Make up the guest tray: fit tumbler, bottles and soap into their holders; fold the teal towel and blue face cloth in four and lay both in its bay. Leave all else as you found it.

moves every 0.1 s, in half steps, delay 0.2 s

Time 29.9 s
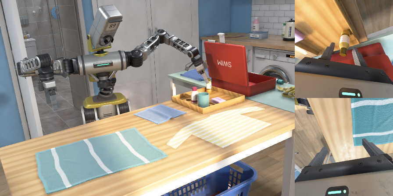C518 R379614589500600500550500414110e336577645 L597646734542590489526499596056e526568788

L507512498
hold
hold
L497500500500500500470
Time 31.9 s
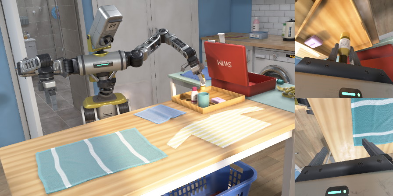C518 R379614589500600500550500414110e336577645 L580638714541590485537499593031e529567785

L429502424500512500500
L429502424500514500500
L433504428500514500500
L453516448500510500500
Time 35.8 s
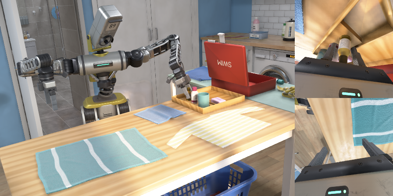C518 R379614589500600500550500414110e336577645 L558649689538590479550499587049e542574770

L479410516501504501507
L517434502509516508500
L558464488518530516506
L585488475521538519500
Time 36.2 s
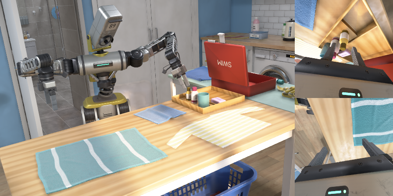C518 R379614589500600500550500414110e336577645 L553630693537591479552499585056e538570776

L595500471521538519506
L598502471521538519500
L598502471520538516507
L595504474519538515500
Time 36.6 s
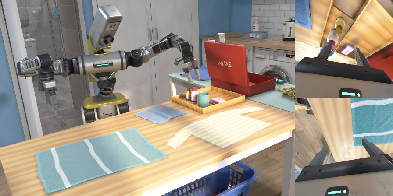C518 R379614589500600500550500414110e336577645 L574627687516598487576497565069e546578764

L591508475519536515500
L574524481518528513500e517582385
L553542484513520509500e502544415
L532542492507510501500e501520455
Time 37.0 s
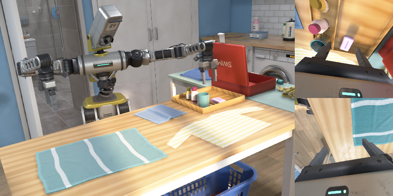C518 R379614589500600500550500414110e336577645 L591628682502600496589500546076e553597740

L513540498504504498503
L504528501
L503516500
L503506500
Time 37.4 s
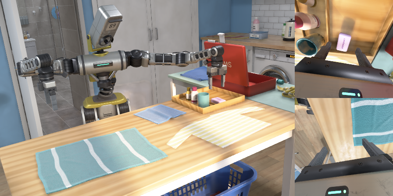C518 R379614589500600500550500414110e336577645 L596637681498600501592501539079e553600735

hold
hold
L499524501
L499552501
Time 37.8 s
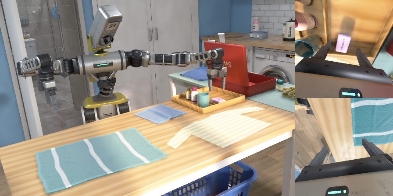C518 R379614589500600500550500414110e336577645 L596639681499600501592500539079e553601735

L500564503
L500558503
L500544500
L500526500
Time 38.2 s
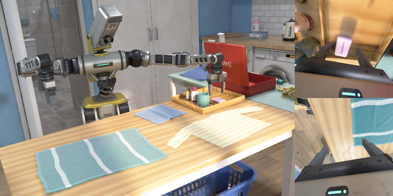C518 R379614589500600500550500414110e336577645 L596649681499600501592500539079e553602738

L499512499
hold
hold
L500500500500502500468
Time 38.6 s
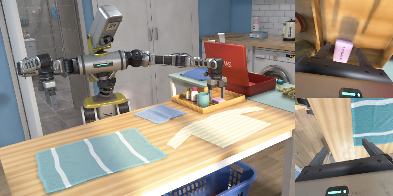C518 R379614589500600500550500414110e336577645 L596654681499600501592500539079e553603738

hold
hold
hold
hold
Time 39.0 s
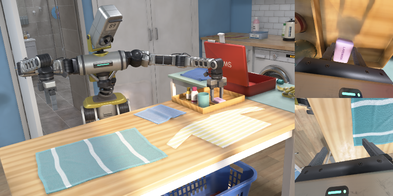C518 R379614589500600500550500414110e336577645 L596654681499600501592500538053e553603738

hold
L497460503
L493426507500502500500
L485432519499516499500
L479464529500532500500
L473486538500542500500
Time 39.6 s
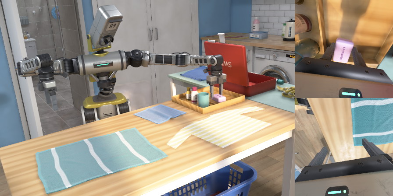C518 R379614589500600500550500414110e336577645 L595644682500600501593500537053e553599741

L469494539499546501500
L465496544500546503500
L465498544500546503500e481438553
L465500544500546500500
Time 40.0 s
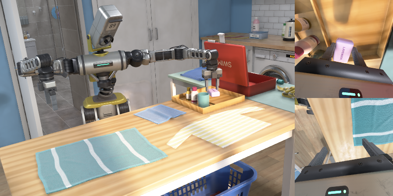C518 R379614589500600500550500414110e336577645 L588641692500600501600500502053e551586753

L465498544500546500500
L465498544499546501500
L466498542499546501500
L466498542500546500500
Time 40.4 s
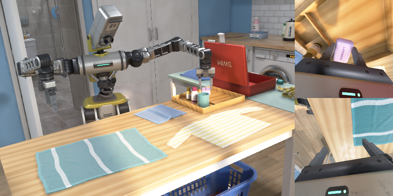C518 R379614589500600500550500414110e336577645 L580641701500600501595501467053e546575763

L465498541501546501500
L465498538501544501500
L465500533500544500500
L460500526499544501500
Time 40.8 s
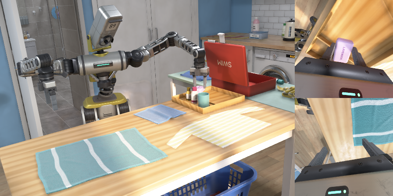C518 R379614589500600500550500414110e336577645 L573641710500600501578501438053e540568771

L451498515499542501500
L432500489500534500500
L418502465500524500500
L433512463501514501500
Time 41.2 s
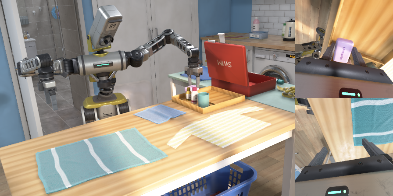C518 R379614589500600500550500414110e336577645 L562641712500600501556501417053e535565776

L462522476501506501500
L483518489
hold
hold
